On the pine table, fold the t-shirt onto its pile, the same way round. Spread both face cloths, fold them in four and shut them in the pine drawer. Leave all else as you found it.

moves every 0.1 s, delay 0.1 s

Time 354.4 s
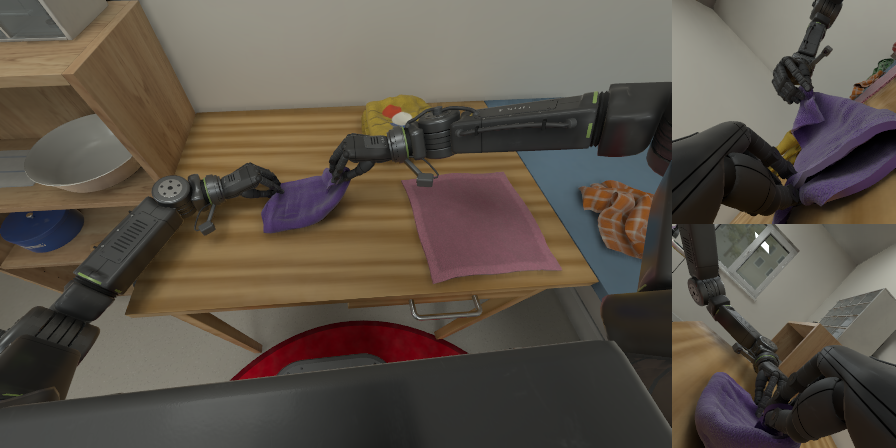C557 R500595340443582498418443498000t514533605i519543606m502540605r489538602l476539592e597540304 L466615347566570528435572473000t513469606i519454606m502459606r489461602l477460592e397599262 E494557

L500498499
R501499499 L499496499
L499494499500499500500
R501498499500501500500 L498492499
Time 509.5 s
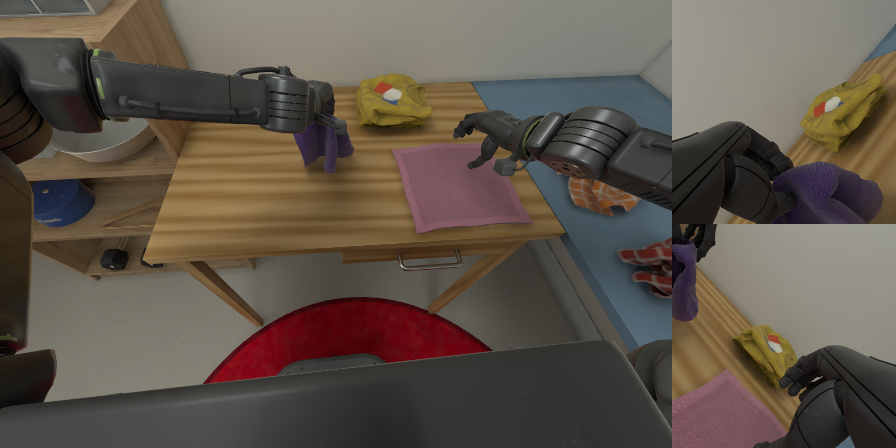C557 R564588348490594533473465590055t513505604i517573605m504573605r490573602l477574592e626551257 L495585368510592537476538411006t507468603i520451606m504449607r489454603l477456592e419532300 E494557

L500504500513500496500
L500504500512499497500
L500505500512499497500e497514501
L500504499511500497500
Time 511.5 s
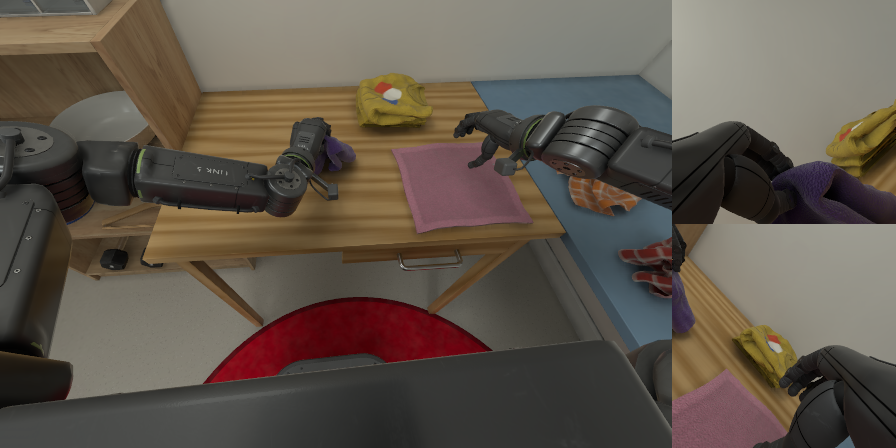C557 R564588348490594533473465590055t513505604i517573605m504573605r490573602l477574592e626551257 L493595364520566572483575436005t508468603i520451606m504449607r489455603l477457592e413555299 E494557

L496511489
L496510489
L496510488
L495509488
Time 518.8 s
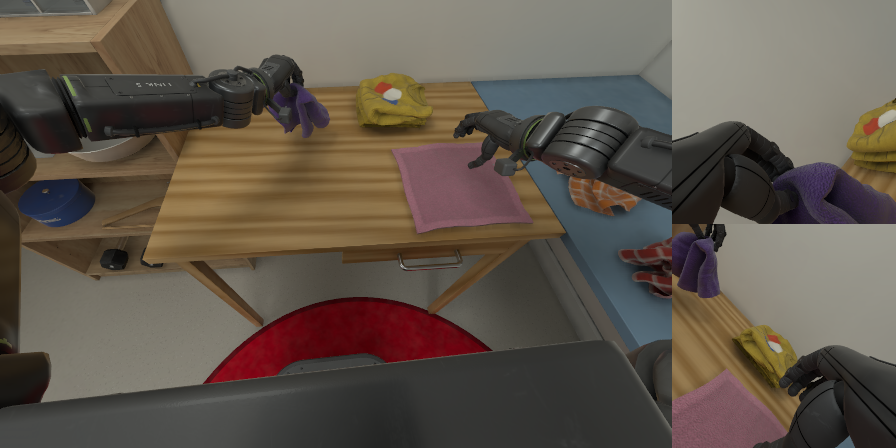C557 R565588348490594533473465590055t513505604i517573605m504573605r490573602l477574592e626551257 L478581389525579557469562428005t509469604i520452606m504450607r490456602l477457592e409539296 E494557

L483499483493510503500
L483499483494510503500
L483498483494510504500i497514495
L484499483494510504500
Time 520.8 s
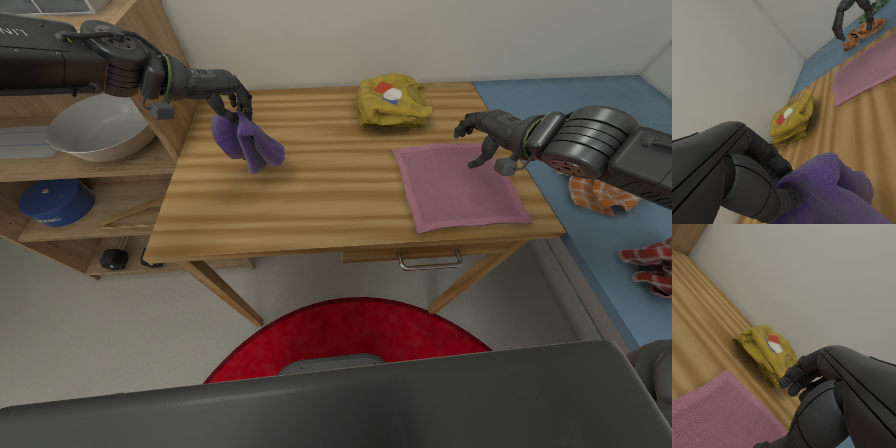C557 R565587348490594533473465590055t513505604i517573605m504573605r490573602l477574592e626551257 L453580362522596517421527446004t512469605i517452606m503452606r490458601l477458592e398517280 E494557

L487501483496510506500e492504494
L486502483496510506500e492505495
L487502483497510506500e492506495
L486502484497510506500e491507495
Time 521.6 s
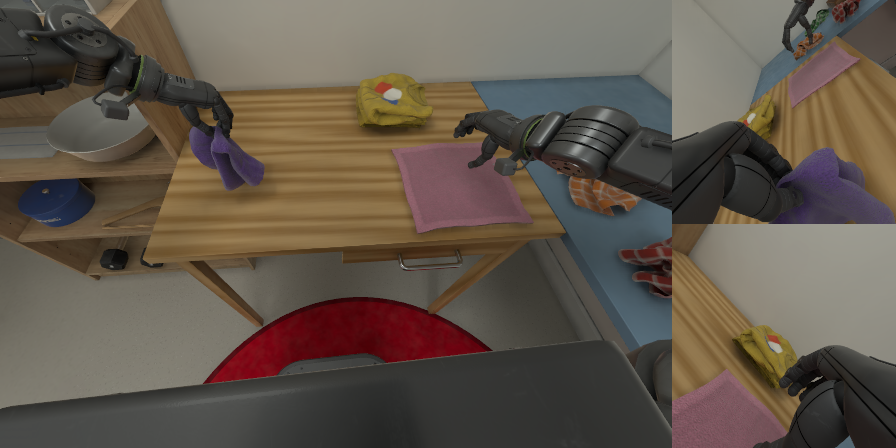C557 R565588348490594533473465590055t513505604i517573605m504573605r490573602l477574592e626551257 L444581351511599506407512464004t514469605i517452606m503453606r490459601l477458592e392521276 E494557

L488502484497511506500e493509497
L487502484498511506500e493509496
L487502483498511507500t501475489e493509496
L488503483498510507500e493509496
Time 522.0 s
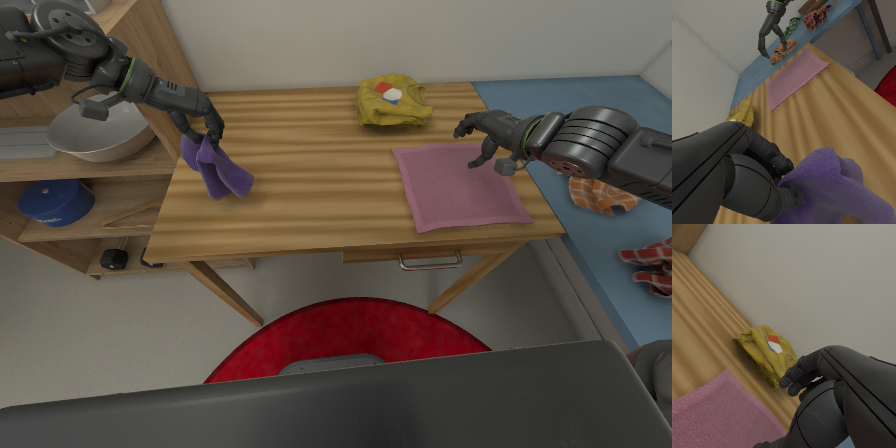C557 R565588349490594533473465590055t513505604i517573605m504573605r490573602l477574592e626551257 L440581346505600502403505476004t515469605i519453606m503454605r490459601l477458592e389524275 E494557

L489502485498509506500e494508497
L491502487498508505500e496506498
L493502490499507504500
L495502492499505503500
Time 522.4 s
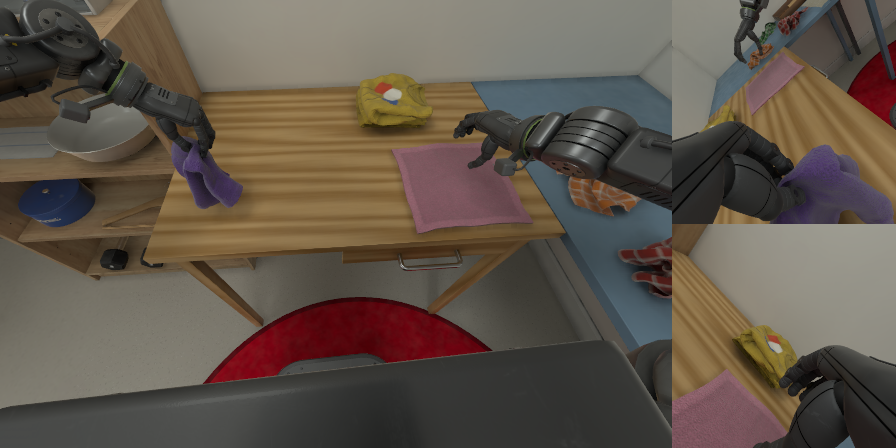C557 R565588349490594533473465590055t513505604i517573605m504573605r490573602l477574592e626551257 L436582342498600500401498486003t516469605i519453606m503454605r490459601l477458592e387527273 E494557

L497501495500503502500
hold
hold
L500501498
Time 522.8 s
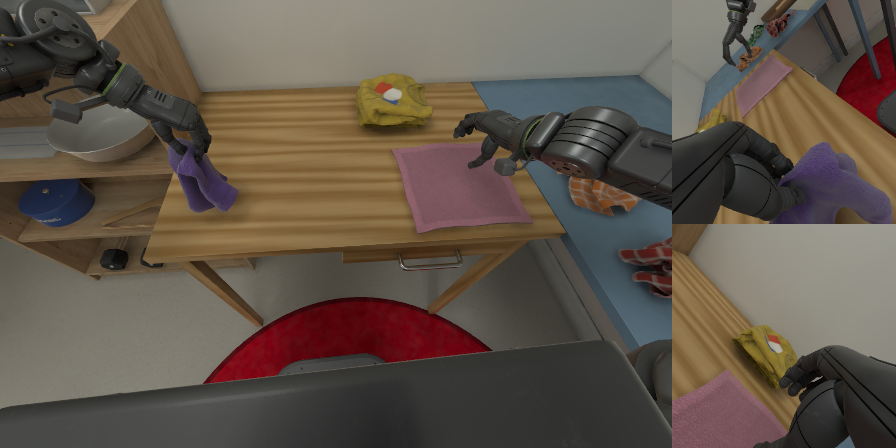C557 R565588349490594533473465590055t513505604i517573605m504573605r490573602l477574592e626551257 L435582340495600500401495491003t516469605i519453606m503454605r490459601l477458592e386527273 E494557

hold
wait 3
L497500499
L494500498
L491501497
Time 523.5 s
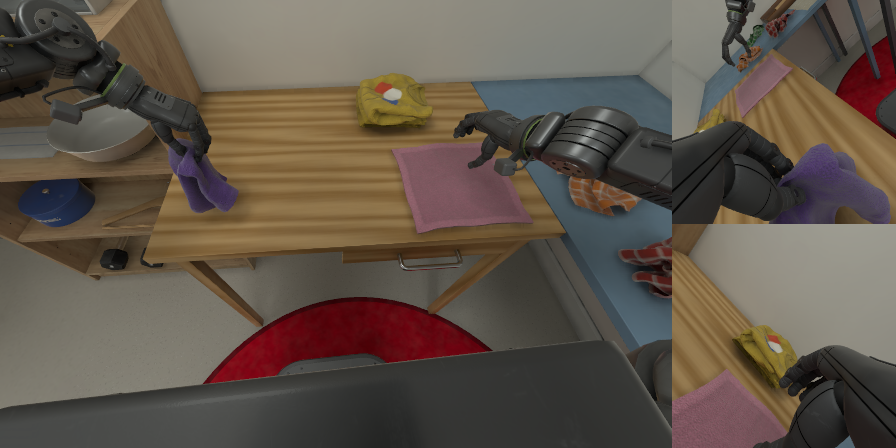C557 R565588349490594533473465590055t513505604i517573605m504573605r490573602l477574592e626551257 L435582340495600500401495491003t516469605i519453606m503454605r490459601l477458592e386527272 E494557

L487501496500499501500
L484501495
L480501494500499501500
L478501494500499501500
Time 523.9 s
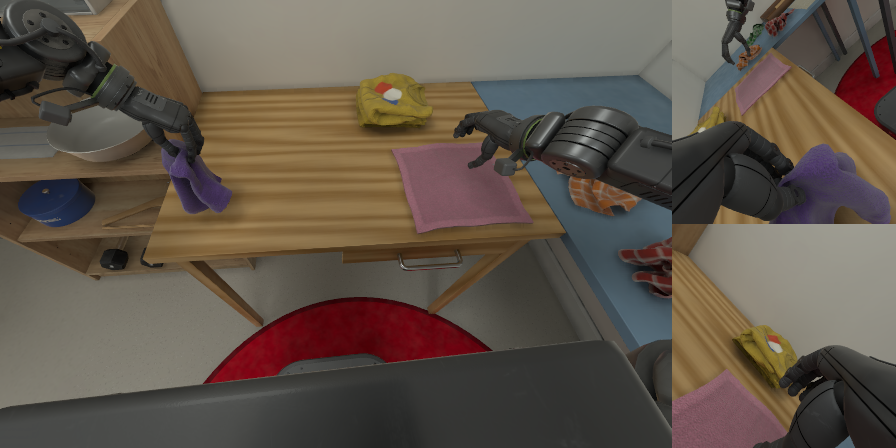C557 R565588349490594533473465590055t513505604i517573605m504573605r490573602l477574592e626551257 L431583339494600500401495490003t516469605i519453606m503454605r490459601l477458592e385528271 E494557

L477501494500498501500
L478501494
L478501493499498501500
L478502494
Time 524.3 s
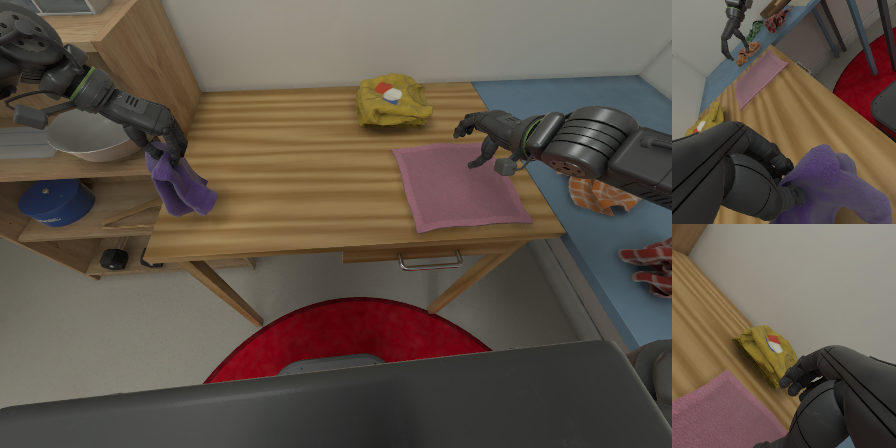C557 R565588349490594533473465590055t513505604i517573605m504573605r490573602l477574592e626551257 L424583337494600500401494488003t516469605i519453606m503454605r490459601l477458592e382529267 E494557

L477502494500498501500
L478502494
L478502494500498501500
L478502494
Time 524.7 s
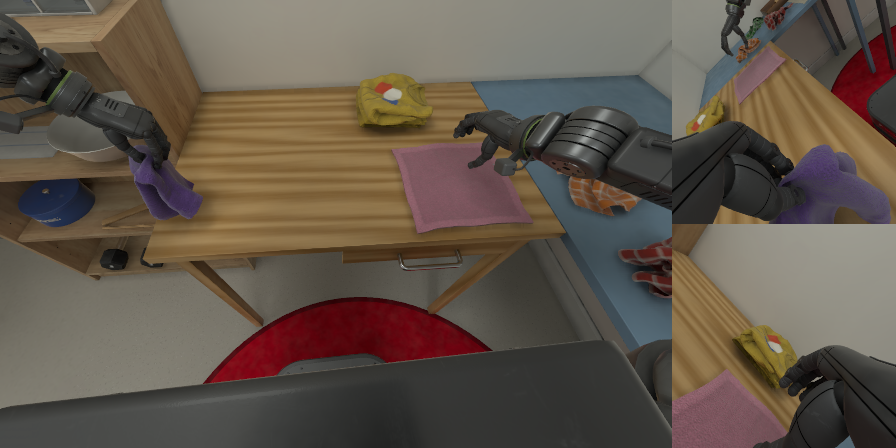C557 R565588349490594533473465590055t513505604i517573605m504573605r490573602l477574592e626551257 L416583336493600499401493486003t516469605i519453606m503454605r490459601l477458592e380531264 E494557

L477502494499499501500
L477503494500499501500
L477503494500498501500
L476503494500498501500
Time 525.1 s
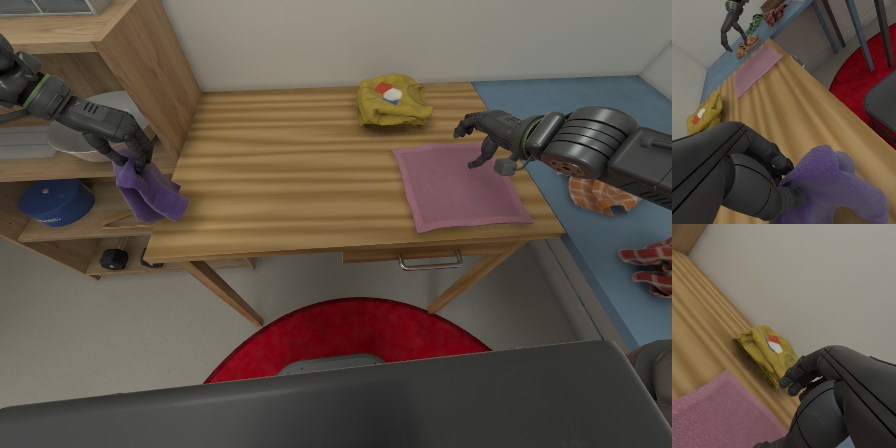C557 R565588349490594533473465590055t513505604i517573605m504573605r490573602l477574592e626551257 L410583334493600499401492485003t516469605i519453606m503454605r490459601l477458592e378532261 E494557

L475503493500498502500
L475504493
L474504493500498501500
L475504494499498501500e499499495
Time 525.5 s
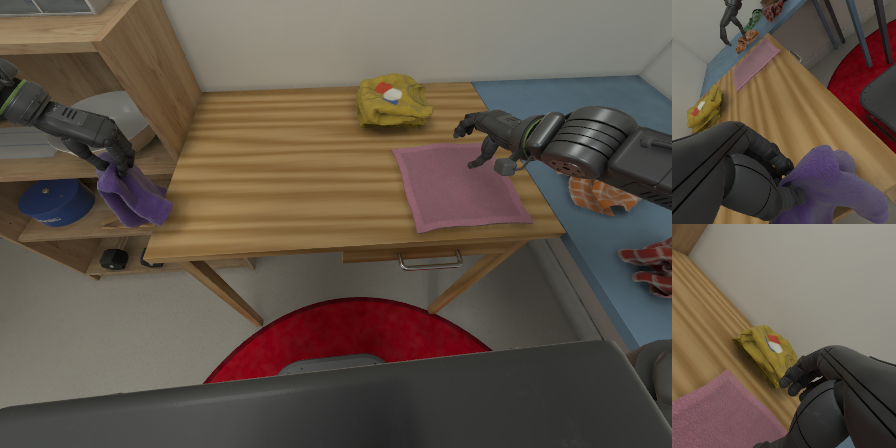C557 R565588349490594533473465590055t513505604i517573605m504573605r490573602l477574592e626551257 L401585332491600499402491483003t516469605i519453606m503454605r490459601l477458592e377534258 E494557

L475505494
L476505494500499502500
L478506494500499502500
L481507495500499502500
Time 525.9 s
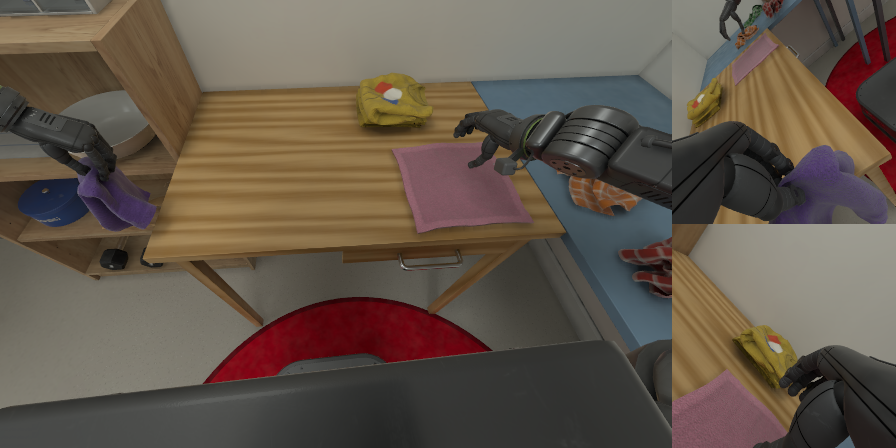C557 R565587349490594533473465590055t513505604i517573605m504573605r490573602l477574592e626551257 L394586331491600498402490481003t516469605i519453606m503454605r490459601l477458592e376534257 E494557

L483508496500499502500
L487509497
L490511497499500502500
L492515498
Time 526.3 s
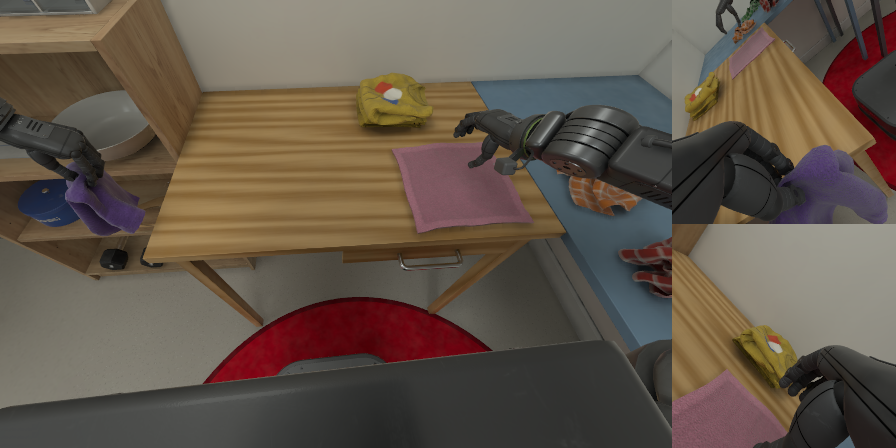C557 R565587349490594533473465590055t513505604i517573605m504573605r490573602l477574592e626551257 L387588329489599498403488480003t515469605i519453606m503454605r490459601l477458592e375535256 E494557

L493520498500501503500
L494524499500502503500
L495526499500503503500
L497526499499503503500
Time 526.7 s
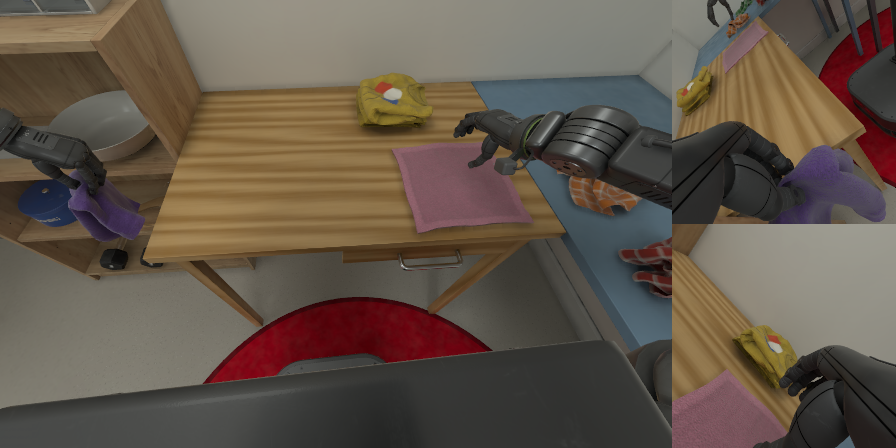C557 R565587349490594533473465590055t513505604i517573605m504573605r490573602l477574592e626551257 L384594329486599497403486481003t516469605i519453606m503454605r490459601l477458592e375537256 E494557

L498524499500503504500
L502520499500503504500
L506516499500504505500
L514513500499504506500
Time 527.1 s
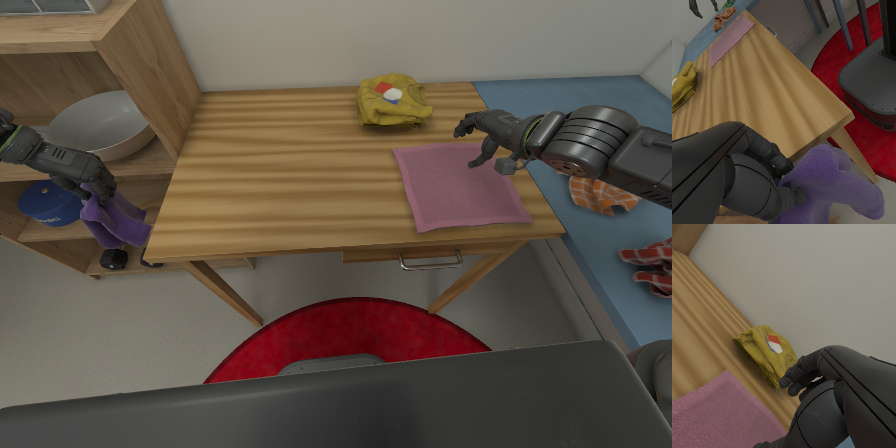C557 R565587349490594533473465590055t513505604i517573605m504573605r490573602l477574592e626551257 L383602329482598497403482484003t516469605i519453606m503454605r490459601l477458592e376539258 E494557

L520511501499505507500
L525509501499504508500
L527508501499504507500
L526506501500503507500e503498507
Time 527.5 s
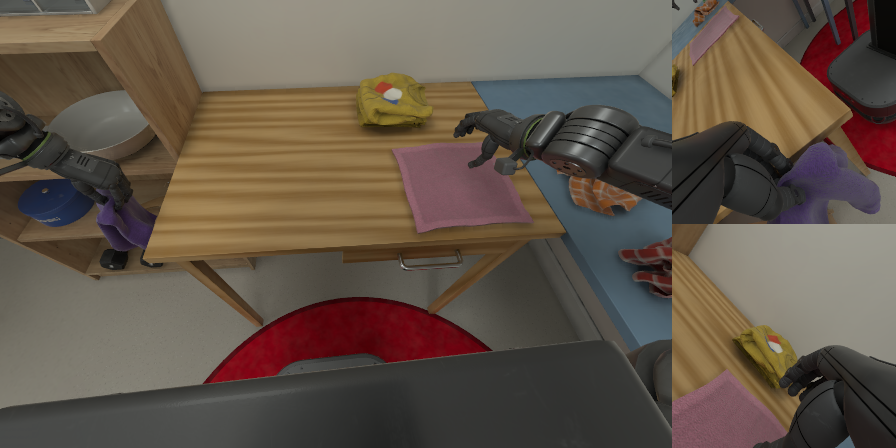C557 R565587349490594533473465590055t513505604i517573605m504573605r490573602l477574592e626551257 L388606329475597497404475490003t516469605i519453605m503454605r490459601l477458592e377538260 E494557

L525505501500501506500e503500508
L524504501500500506500e502503506
L524503502500500506500
L524503502500500506500
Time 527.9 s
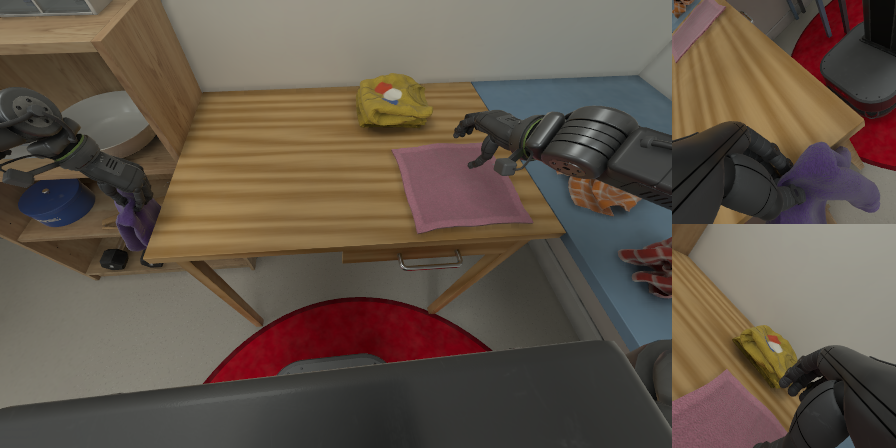C557 R565588349490594533473465590055t513505604i517573605m504573605r490573602l477574592e626551257 L396607330467595497406467492002t516469605i519453605m503455605r490459601l477458592e378538262 E494557

L524502502499500505500
L524502501499500505500
L524502501499500504500
L524502501500500504500
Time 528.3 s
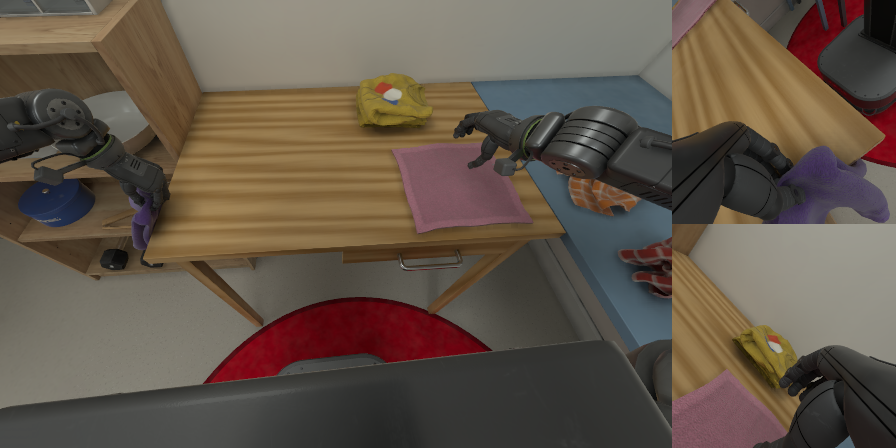C557 R565588349490594533473465590055t513505604i517573605m504573605r490573602l477574592e626551257 L404608331461592496408461492002t516469605i519453605m503455605r490459601l477458592e379538266 E494557

L524502501500500504500
L524502501e506500510
L523502501500500502500e506501510
L523502501500500502500e506502510
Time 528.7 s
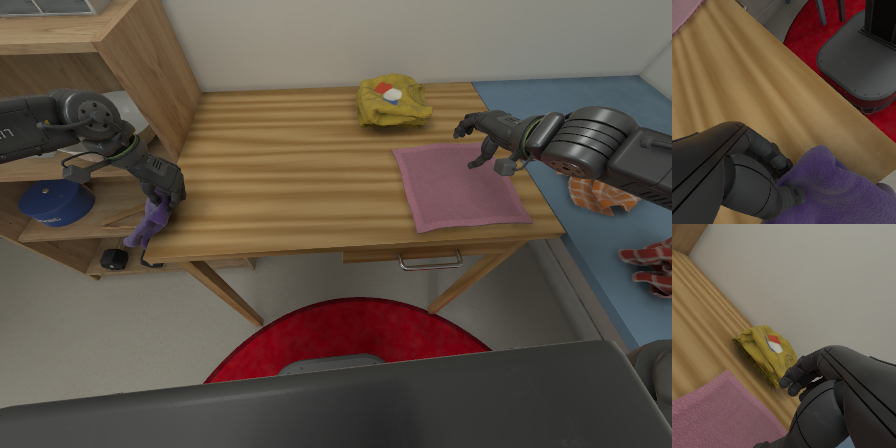C557 R565588349490594533473465590055t513505604i517573605m504573605r490573602l477574592e626551257 L410608331457590496410457492002t516469605i519453605m503455605r490459601l477458592e382536270 E494557

L523502501e508499512
L523502501
L523502501500500501500
L523501501500500501500
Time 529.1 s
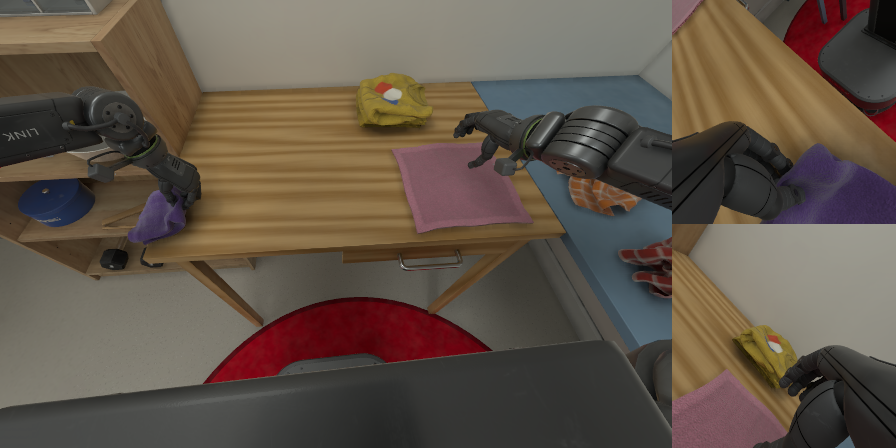C557 R565588349490594533473465590055t513505604i517573605m504573605r490573602l477574592e626551257 L419609332455589496411455492002t516469605i519453605m503455605r490459601l477458592e384536273 E494557

L523501501500500501500
L523502501500500501500
L523502501500500501500
L523502501
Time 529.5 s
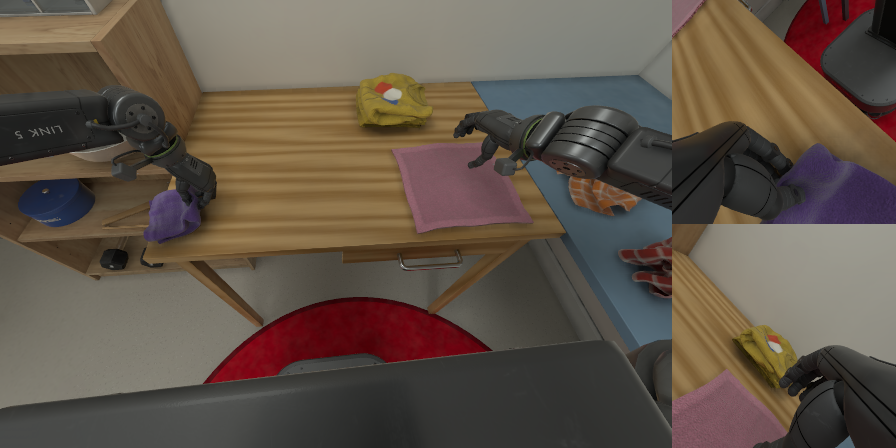C557 R565588349490594533473465590055t513505604i517573605m504573605r490573602l477574592e626551257 L426609333454589496412454492002t516469605i519453605m503455605r490459601l477458592e387536277 E494557

L523501502500501501500
L523501502
L523501501500500501500
L523501501
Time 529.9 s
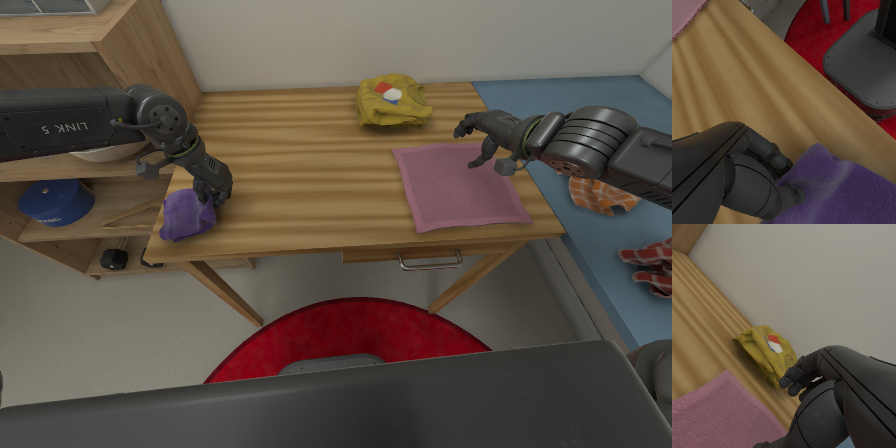C557 R565588349490594533473465590055t513505604i517573605m504573605r490573602l477574592e626551257 L434609333453588496412453493002t516469605i519453605m503455605r490459601l477458592e391535281 E494557

L522501501
L520501501
L517501500
L514501500
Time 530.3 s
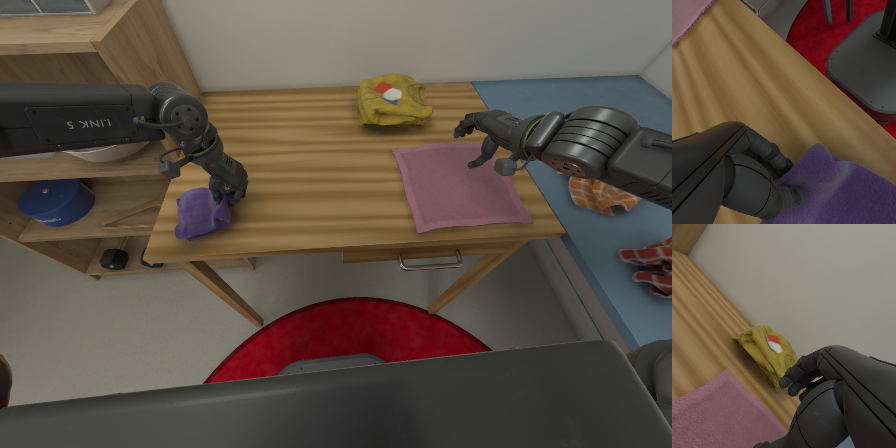C557 R565588348490594533473465590055t513505604i517573605m504573605r490573602l477574592e626551257 L441609334452588496413452492002t516469605i519453605m503455605r490459601l477458592e395534285 E494557

L510501500
L506501500
hold
hold
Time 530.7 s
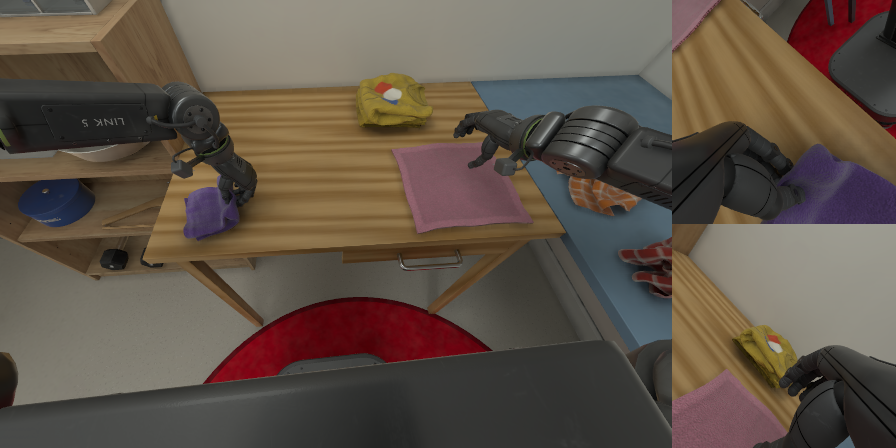C557 R565588348490594533473465590055t513505604i517573605m504573605r490573602l477574592e626551257 L445610334452588496412452492002t516469605i519453605m503455605r490459601l477458592e397534287 E494557

hold
L502501499
L504501500500501501500
L508501500
L511501501500502501500
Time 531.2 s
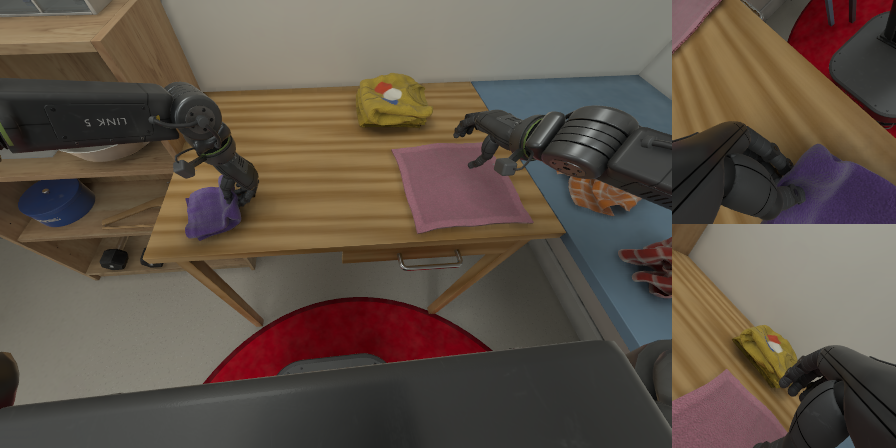C557 R565588348490594533473465590055t513505604i517573605m504573605r490573602l477574592e626551257 L446610334452588496413452493002t516469605i519453605m503455605r490459601l477458592e398534288 E494557

L515502501
L517502502500502501500e515495510
L519503502500502501500
L519503502501502501500
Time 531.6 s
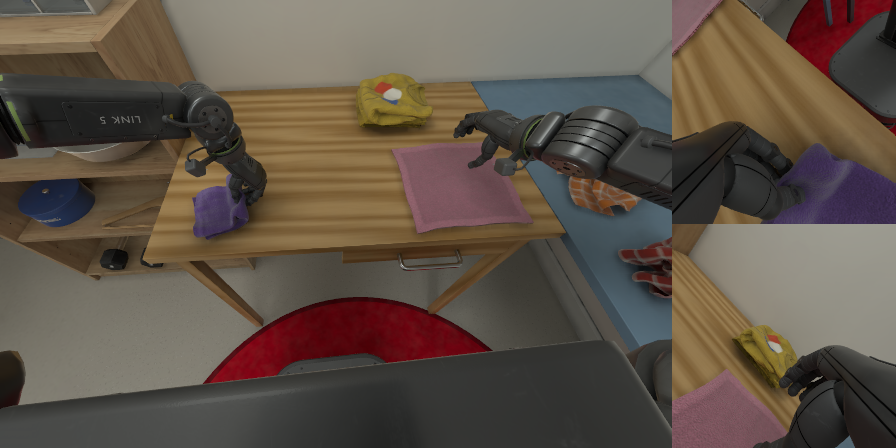C557 R564588348490594533473465590055t513505604i517573605m504573605r490573602l477574592e626551257 L450610335451587496413451494002t516469605i519453605m503455605r490459601l477458592e401534290 E494557

L520503502501502501500
L520503502501503501500
L520502502
L520502502500503500500
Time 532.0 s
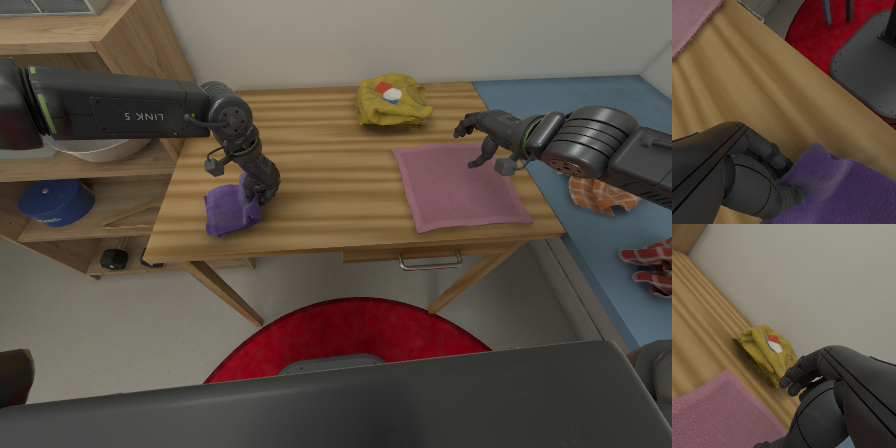C557 R564588348490594533473465590055t513505604i517573605m504573605r490573602l477574592e626551257 L457611336450587498414450496002t516469605i519453605m503455605r490459601l477458592e407533294 E494557

L519502502500502500500
L519503502500502501500
L519503502500502501500
L519503502500502501500
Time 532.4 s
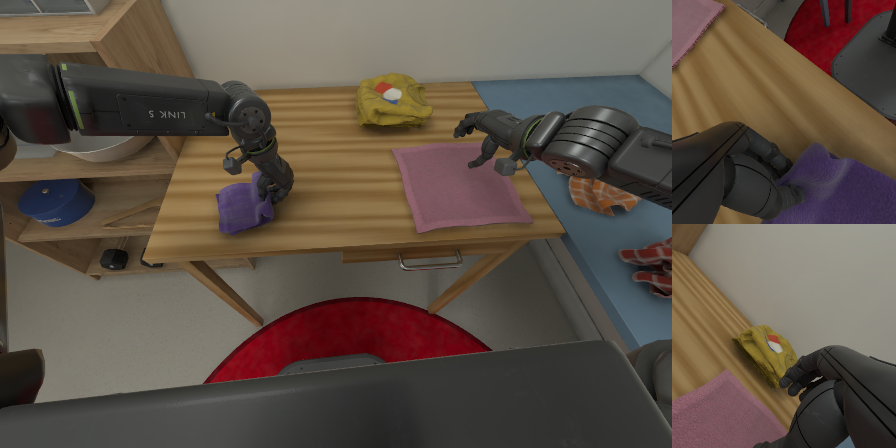C557 R564588348490594533473465590055t513505604i517573605m504573605r490573602l477574592e626551257 L463611337449586499414449499002t516469605i519453605m503455605r490459601l477458592e412534297 E494557

L520502502500502500500
L520502502500503500500
L519502502
L519503502501502501500
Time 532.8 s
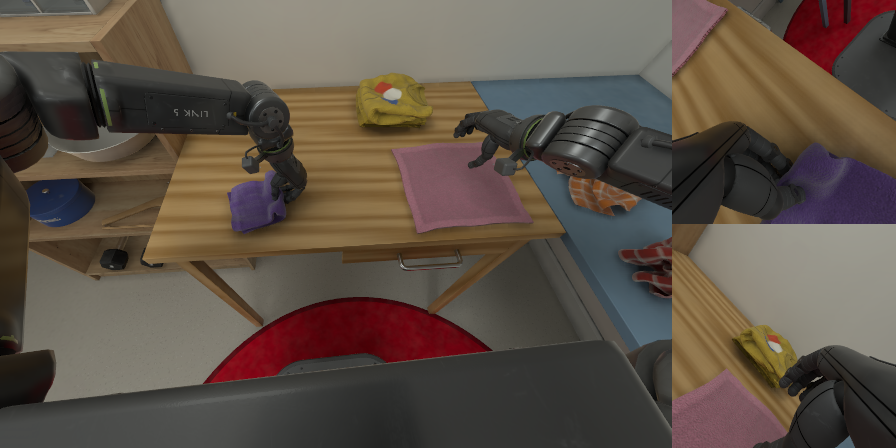C557 R564588348490594533473465590055t513505604i517573605m504573605r490573602l477574592e626551257 L469612338449586500414449500002t516469605i519453605m503455605r490459601l477458592e418534300 E494557

L519503502501502501500
L520502502
L520502502500502500500
L519502502500502500500
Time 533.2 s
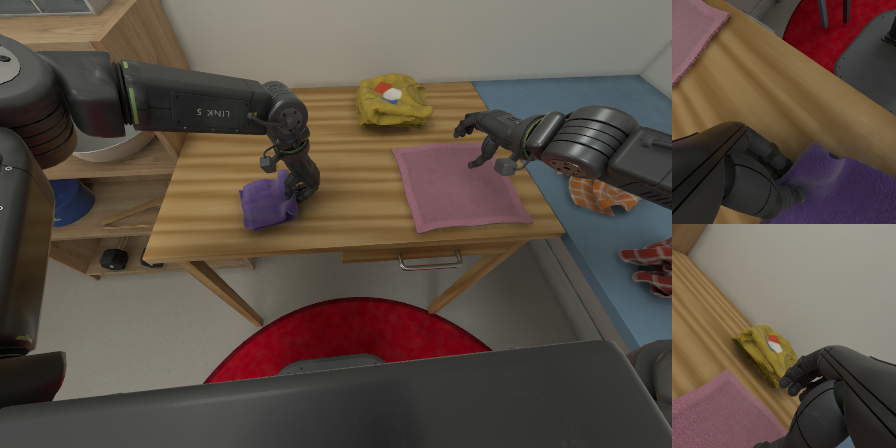C557 R564588348490594533473465590055t513505604i517573605m504573605r490573602l477574592e626551257 L477612339448585502415448503002t516469605i519453605m503455605r490459601l477458592e424535302 E494557

L517502501500502500500
L515502501500502500500
L512502501
L509501500
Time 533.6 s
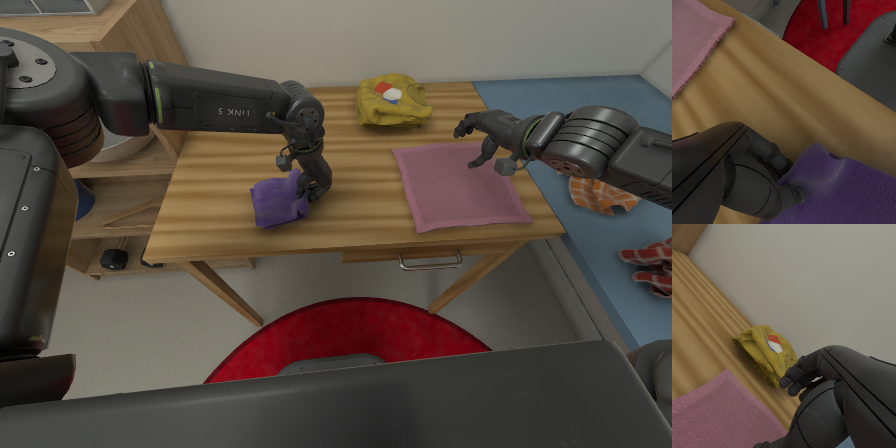C557 R564588348490594533473465590055t513505604i517573605m504573605r490573602l477574592e626551257 L482613340447585503415447504002t516469605i519453605m503455605r490459601l477458592e429536304 E494557

hold
hold
hold
hold
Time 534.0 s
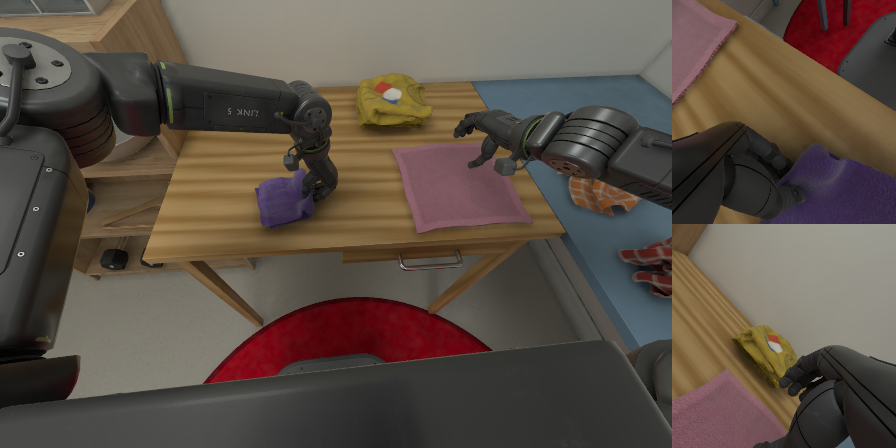C557 R564588348490594533473465590055t513505604i517573605m504573605r490573602l477574592e626551257 L485613340448585503415447505002t516469605i519453605m503456605r490459601l477458592e431537304 E494557

Lt499479490i497511495m500504498r500498500l500498500
Lt498493496i498500498m500495500r499491501l498491501
Lt497510500i499488500m500485501r499482502l499482501
Lt497516500i500485500m500486500r500485501l500480500
Lt497519501i500485500m500484500
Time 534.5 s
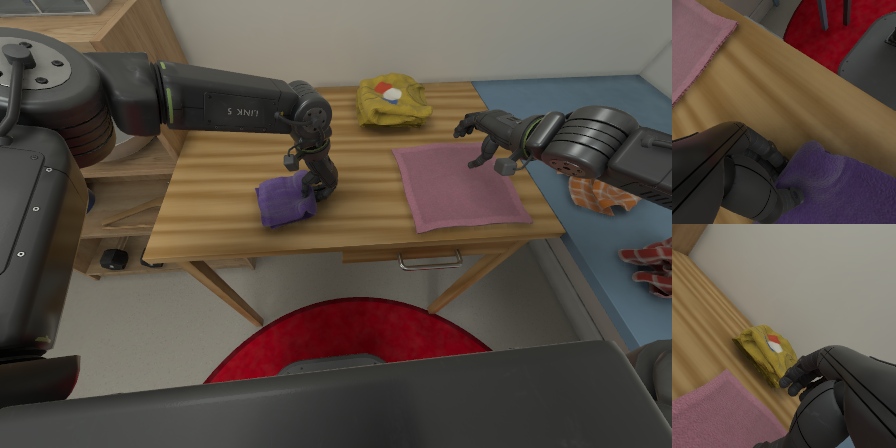C557 R564588348490594533473465590055t513505604i517573605m504573605r490573602l477574592e626551257 L485613340448585503415447505012t514471604i518447605m503447605r489447602l475446593e431537304 E494557

Lt499512500i500492500m500492500r500492500l501492499
Lt500504500i500498500m500496500r500494500l501496499
hold
hold
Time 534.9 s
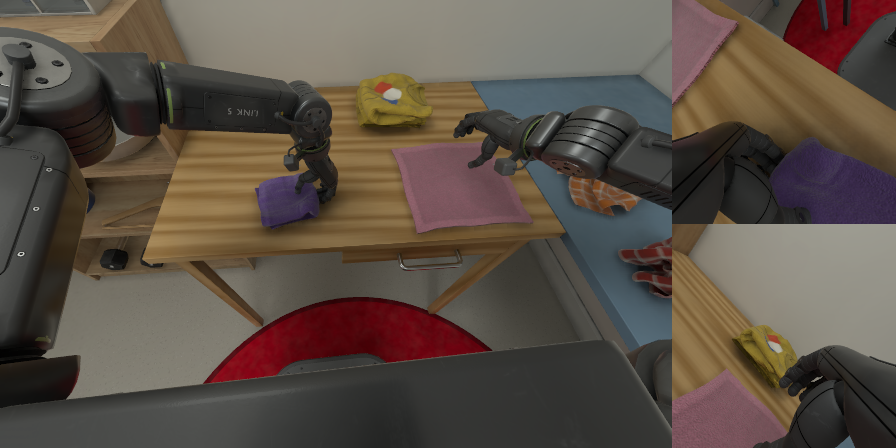C557 R564588348490594533473465590055t513505604i517573605m504573605r490573602l477574592e626551257 L485613340448585503415447505037t513485604i518436605m503436605r490437602l477435592e431537304 E494557

Li500501500
L500500500
L500500500500501500500
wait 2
L500500499
